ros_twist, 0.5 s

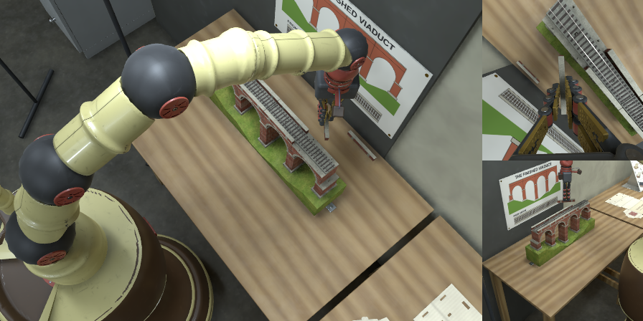R 719 -118 244, 0 0 -100, -77 64 0, 9. Base. Camera 223 -429 1298, 22 31 -93, 78 -63 -3

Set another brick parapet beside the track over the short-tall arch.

twist: {linear: {x: -0.057, y: -0.057, z: 0.027}, angular: {x: 0.01, y: 0.00, z: 0.69}}
gripper: {position: 0.000}
cmd_vel: {linear: {x: 0.000, y: 0.000}, angular: {z: 0.000}}
